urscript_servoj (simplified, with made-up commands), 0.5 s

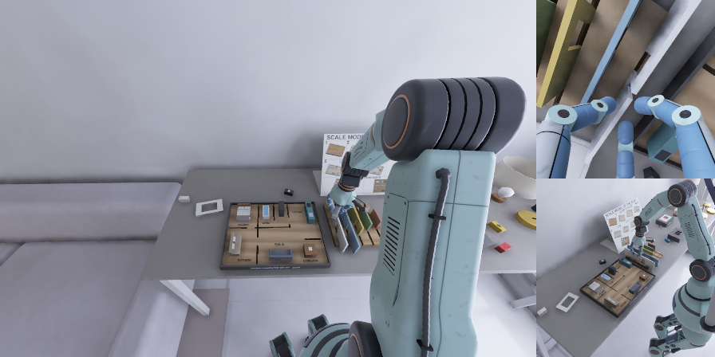R joints 32 23 113 7 36 -107, 366 -238 78, 0 -1 -100, 34 94 0, 24, tips 0 -20 147, 17 10 146, -17 10 146. Torso joints 260. Base. Camera 50 181 692, 67 -26 -69, -36 -93 0
servoj([0.5534, 0.4100, 1.9667, 0.1268, 0.6352, -1.8762])
rq_move(211)
set_thumb([0.000, -0.020, 0.147])
set_index([0.017, 0.010, 0.146])
set_middle([-0.017, 0.010, 0.146])
set_torso([0.260])
set_base([0.000, 0.000, 0.0000])

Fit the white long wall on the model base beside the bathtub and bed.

servoj([0.5518, 0.4314, 1.9779, 0.1311, 0.5940, -1.8830])
set_index([0.017, 0.010, 0.147])
set_base([0.000, 0.000, 0.0001])
